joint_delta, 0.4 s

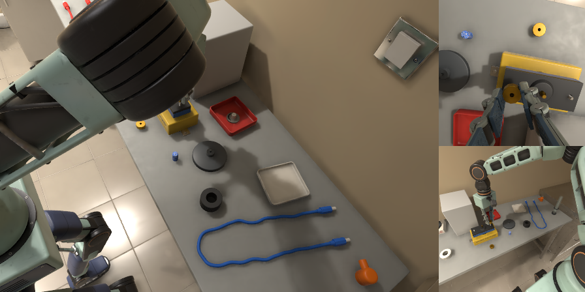R joints 32 51 73 102 -53 69 -146, 493 145 133, 0 0 -100, -40 92 0, 25. Torso joints 374. Base. Camera 219 -313 675, 41 40 -82, 82 -56 14

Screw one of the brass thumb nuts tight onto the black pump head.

R498500496504495495503491 B500500500
